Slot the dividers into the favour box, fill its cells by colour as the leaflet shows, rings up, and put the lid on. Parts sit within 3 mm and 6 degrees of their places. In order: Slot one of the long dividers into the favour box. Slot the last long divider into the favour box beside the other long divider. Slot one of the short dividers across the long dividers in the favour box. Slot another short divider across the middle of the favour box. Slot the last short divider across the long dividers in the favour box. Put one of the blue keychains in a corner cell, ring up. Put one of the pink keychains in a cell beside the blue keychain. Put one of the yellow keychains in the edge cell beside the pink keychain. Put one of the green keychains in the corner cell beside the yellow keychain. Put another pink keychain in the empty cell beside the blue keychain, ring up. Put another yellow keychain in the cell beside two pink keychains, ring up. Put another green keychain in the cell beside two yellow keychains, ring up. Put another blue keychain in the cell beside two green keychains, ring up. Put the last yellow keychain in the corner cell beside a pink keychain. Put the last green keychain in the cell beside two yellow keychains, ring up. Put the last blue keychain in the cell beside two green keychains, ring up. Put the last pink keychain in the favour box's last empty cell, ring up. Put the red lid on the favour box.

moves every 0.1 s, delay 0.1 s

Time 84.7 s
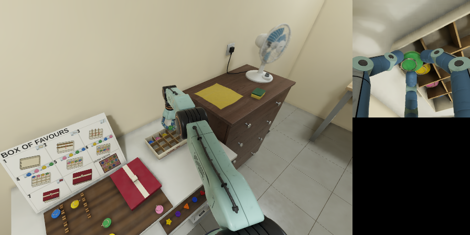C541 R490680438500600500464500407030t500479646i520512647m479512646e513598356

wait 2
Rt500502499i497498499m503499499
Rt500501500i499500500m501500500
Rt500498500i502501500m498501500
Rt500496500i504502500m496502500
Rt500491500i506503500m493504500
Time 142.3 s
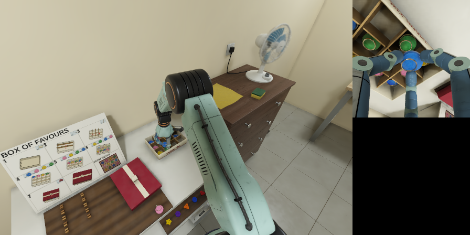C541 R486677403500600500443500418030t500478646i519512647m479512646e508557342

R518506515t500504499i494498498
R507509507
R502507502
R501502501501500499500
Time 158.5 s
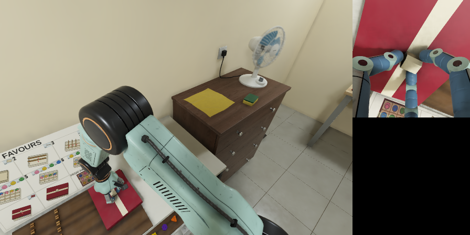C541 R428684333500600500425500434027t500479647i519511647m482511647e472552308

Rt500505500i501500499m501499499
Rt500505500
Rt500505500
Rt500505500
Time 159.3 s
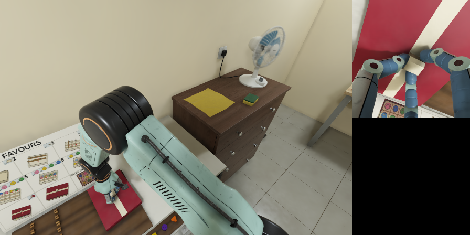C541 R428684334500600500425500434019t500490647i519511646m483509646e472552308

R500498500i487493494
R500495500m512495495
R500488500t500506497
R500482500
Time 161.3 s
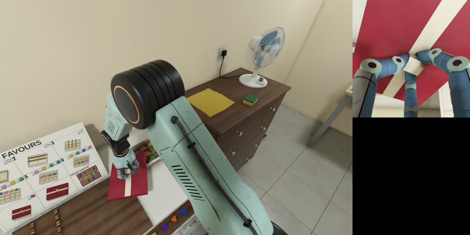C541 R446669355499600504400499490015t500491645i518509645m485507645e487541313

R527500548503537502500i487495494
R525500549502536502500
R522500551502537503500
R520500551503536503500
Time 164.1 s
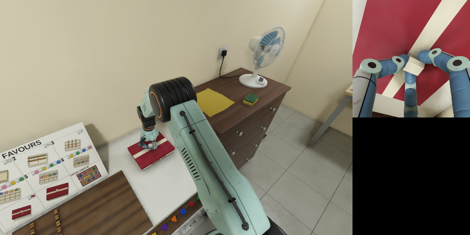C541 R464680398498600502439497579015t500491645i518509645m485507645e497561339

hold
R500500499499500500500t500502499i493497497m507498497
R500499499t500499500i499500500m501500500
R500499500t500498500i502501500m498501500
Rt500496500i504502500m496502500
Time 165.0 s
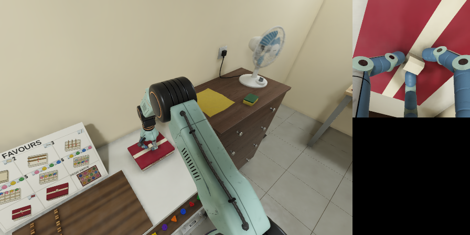C541 R464680398498600501439498579037t500477645i526514646m477512646e497561339

R500490500t500497501
R500481500i498499500
R502471496
R506465490
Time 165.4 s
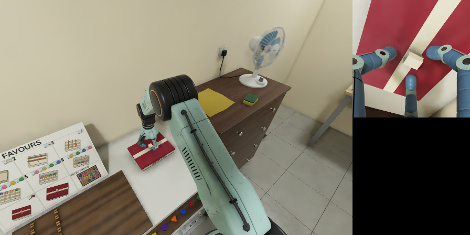C541 R464675398498600501439497579050t500467647i529516647m471516646e498558337

R511461480499500499500
R516464472499500498500
R515473474499500498500
R510485481
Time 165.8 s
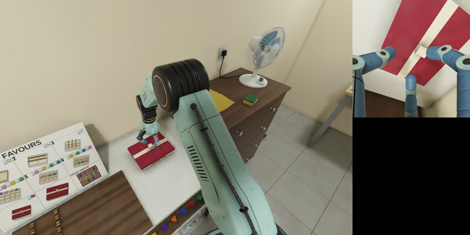C541 R468660390499600501439498579050t500467647i529516647m471516646e502544329

R505495490
R501499497499500499500
hold
R500500501
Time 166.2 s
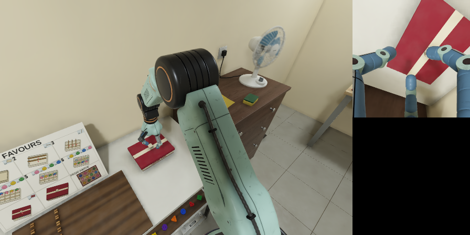C541 R471656384500600501439499579050t500467647i529516646m471516646e504539325

hold
hold
hold
hold
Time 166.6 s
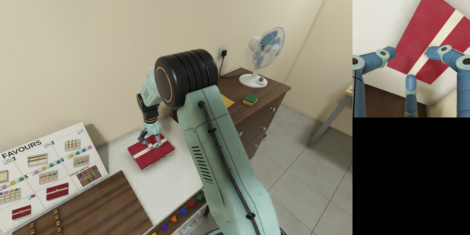C541 R471656385500600500439500579050t500467647i529516646m471516646e504539325

hold
hold
hold
hold
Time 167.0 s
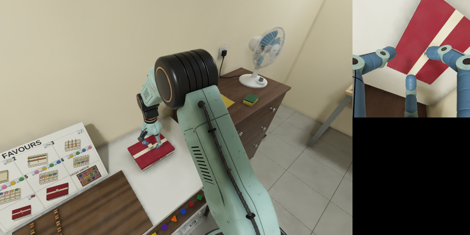C541 R471656385500600500439500579050t500467647i529516646m471516646e504539325

hold
hold
hold
hold
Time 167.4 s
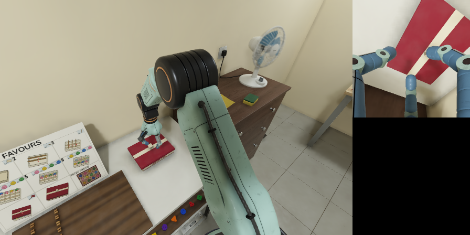C541 R471656385500600500439500579050t500467647i529516646m471516646e504539325

done
